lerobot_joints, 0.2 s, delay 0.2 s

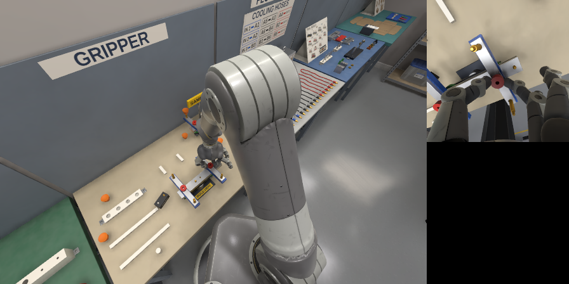R joints -50 27 -17 124 6 36 80, 415 251 983, 0 0 -100, 39 -92 0, 22, tips 0 -25 175, 30 95 176, 0 21 177, -30 95 176. Torso joints 864. Base. Camera 13 170 1725, 59 10 -80, 17 -99 0
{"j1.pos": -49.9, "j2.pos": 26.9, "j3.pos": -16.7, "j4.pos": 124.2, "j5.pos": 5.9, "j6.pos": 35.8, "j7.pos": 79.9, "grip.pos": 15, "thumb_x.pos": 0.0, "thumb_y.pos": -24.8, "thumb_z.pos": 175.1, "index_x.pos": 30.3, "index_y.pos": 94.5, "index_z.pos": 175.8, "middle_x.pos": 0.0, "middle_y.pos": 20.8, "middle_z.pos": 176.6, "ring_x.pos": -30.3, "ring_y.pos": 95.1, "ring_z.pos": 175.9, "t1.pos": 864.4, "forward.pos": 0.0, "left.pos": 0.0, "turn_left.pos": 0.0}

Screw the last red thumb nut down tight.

{"j1.pos": -62.2, "j2.pos": 29.3, "j3.pos": -30.3, "j4.pos": 124.3, "j5.pos": 16.8, "j6.pos": 38.1, "j7.pos": 120.5, "grip.pos": 5, "thumb_x.pos": 0.0, "thumb_y.pos": -12.2, "thumb_z.pos": 170.1, "index_x.pos": 30.3, "index_y.pos": 94.6, "index_z.pos": 175.7, "middle_x.pos": 0.0, "middle_y.pos": 0.9, "middle_z.pos": 168.7, "ring_x.pos": -30.3, "ring_y.pos": 94.9, "ring_z.pos": 176.0, "t1.pos": 864.4, "forward.pos": 0.0, "left.pos": 0.0, "turn_left.pos": 0.0}
